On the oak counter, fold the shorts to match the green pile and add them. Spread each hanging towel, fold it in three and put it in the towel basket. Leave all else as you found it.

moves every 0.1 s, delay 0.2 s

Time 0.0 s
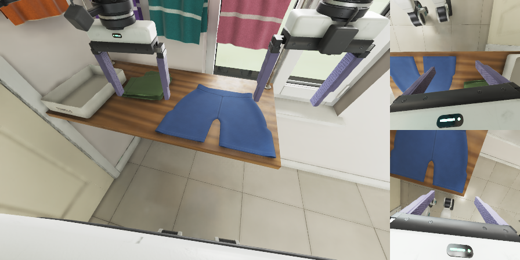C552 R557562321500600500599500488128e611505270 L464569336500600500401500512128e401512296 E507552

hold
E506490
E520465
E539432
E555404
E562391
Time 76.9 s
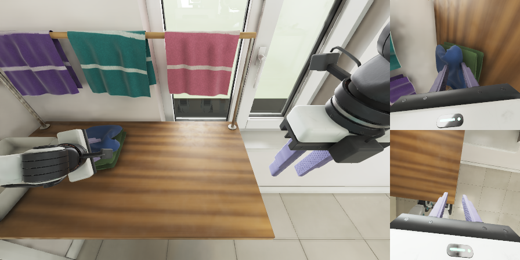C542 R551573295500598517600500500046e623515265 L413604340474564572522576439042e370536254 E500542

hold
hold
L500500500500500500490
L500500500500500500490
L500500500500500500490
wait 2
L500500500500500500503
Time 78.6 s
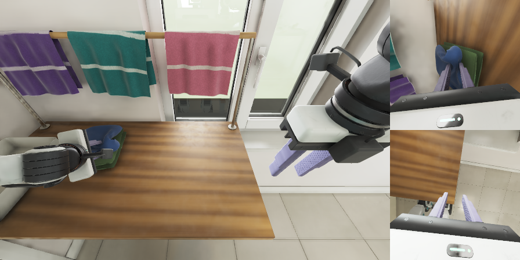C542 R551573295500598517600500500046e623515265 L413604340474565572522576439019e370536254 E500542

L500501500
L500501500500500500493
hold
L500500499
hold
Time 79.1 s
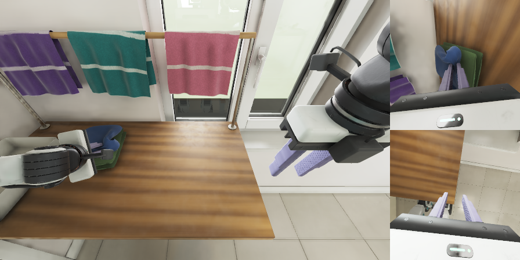C542 R551573295500598517600500500046e623515265 L413604339474564572522576439013e370536255 E500542

L500500500500500500494
L500500500500500500494
hold
hold
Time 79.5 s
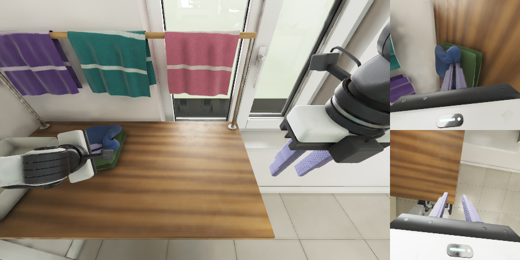C542 R551573295500598517600500500046e623515265 L413604339474564572522576439006e370536254 E500542

hold
L500500500500500500490
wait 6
L500500499
hold
L500500500
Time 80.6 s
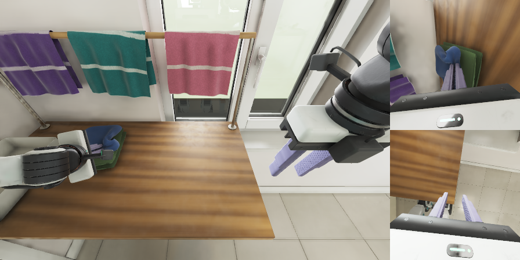C542 R551573295500598517600500500046e623515265 L413604339474564572522576439005e370536254 E500542

hold
hold
L500498500
L500495500
L499492499498501499500
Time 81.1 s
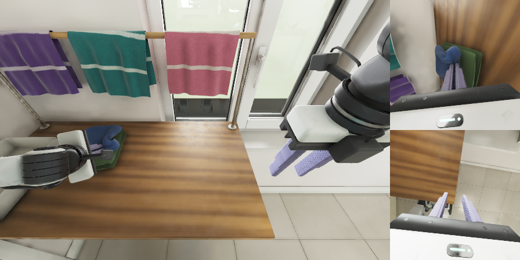C542 R551573295500598517600500500046e623515265 L413603339474564572522576439005e370536254 E500542

L498489499497502499500
L499486499497502499500
L499484499497502499500
L498483499497502499500
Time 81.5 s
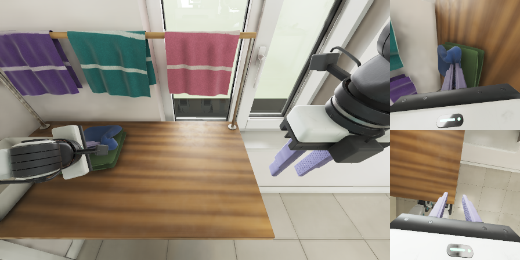C542 R551573295500598517600500500046e623515265 L412599339476567570521574436005e368534251 E500542

L498483499497502499500
L498483499497502499500
L498483499497502499500
L498485499497502499500
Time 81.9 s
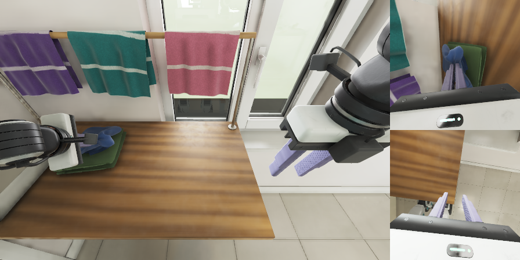C542 R551573295500599517600500500046e623515264 L412591338480572567520570431005e367533246 E500542

L498488499497502499500
L499491499
L499494499
L500497500500500500500
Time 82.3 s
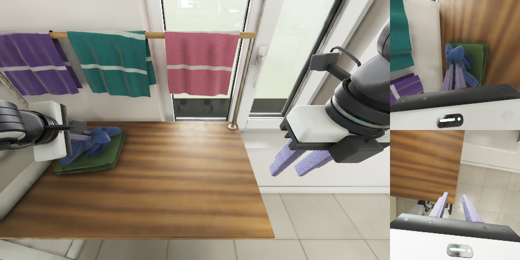C542 R551573295500598517600500500046e623515265 L411586338483574565520567429005e366532244 E500542

hold
hold
hold
L500501499500501500500
L499503498
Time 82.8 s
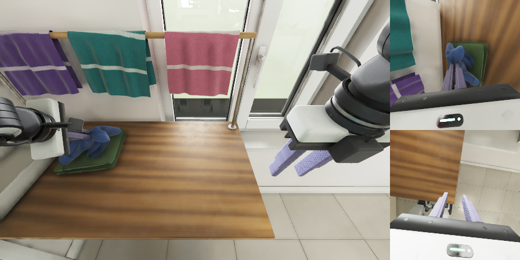C542 R551573295500598517600500500046e623515265 L411585338483574565520567429005e366532244 E500542

L499506497500502500500
L499508496501502501500
L498510495501502501500
L498511494501503500500
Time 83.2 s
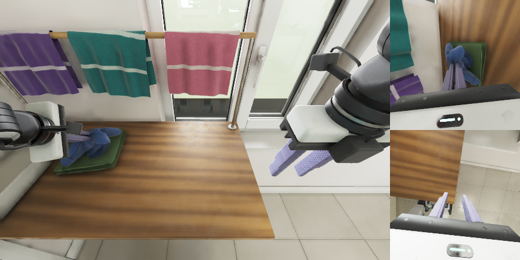C542 R551573295500598517600500500046e623515264 L410588336484574566517568428005e366533242 E500542

L497512494501503500500
L498512495501503500500
L499512496501503500500
L500511496501502500500
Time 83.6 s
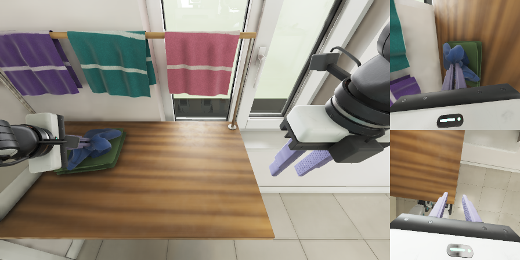C542 R551573295500598517600500500046e623515265 L410594334487572568514569429004e364536237 E500542

L500510497501502500500
L500510499
L500511500501501500500
L500511499501502501500
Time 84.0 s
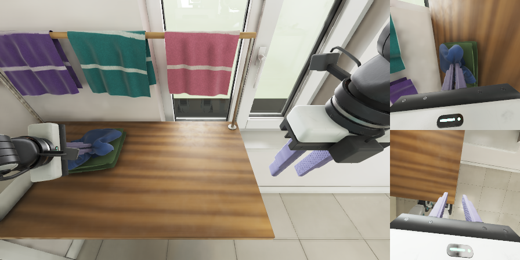C542 R551573295500598517600500500046e623515265 L410598333489571569512570430004e364538234 E500542

L501510499502502501500
L501509499
L500507500
L500505500
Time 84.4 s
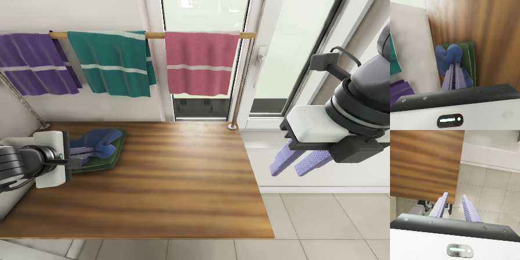C542 R551573295500598517600500500046e623515265 L410602333490570571510572431004e364539234 E500542

hold
hold
hold
L500499501499500500500
L500497501497501499500
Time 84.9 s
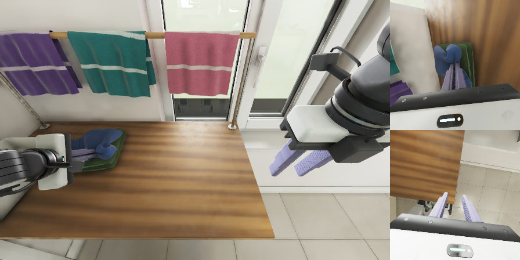C542 R551573295500598517600500500046e623515265 L410603333490570571510572431004e364539234 E500542

L501494501493501499500
L502492501491500499500
L503490502489500499500
L503488502487501499500
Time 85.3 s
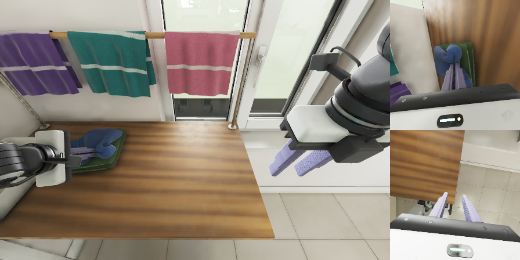C542 R551573295500598517600500500046e623515265 L410601333491575566510566426004e364538237 E500542

L503489501486501499500
L503490501486501499500e507482521
L504491501486501499500e508483522
L503492501487501499500e508487520
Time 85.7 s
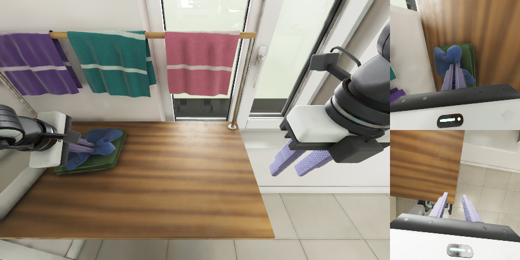C542 R551573295500598517600500500046e623515265 L412596333493586550510550414004e367532245 E500542

L503497500487501499500
L503498500488502499500
L503498499487502499500
L502498499486501499500
